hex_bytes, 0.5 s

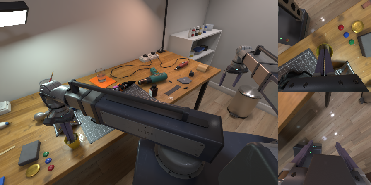R 613 518 738, 0 100 0, 99 0 -12, 80. L -323 512 327, 4 97 -23, -98 0 -19, 2. Camera 1313, -1 62 79, 100 2 0

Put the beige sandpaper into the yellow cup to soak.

8078038798008008000007ED7FA871800800800EF1
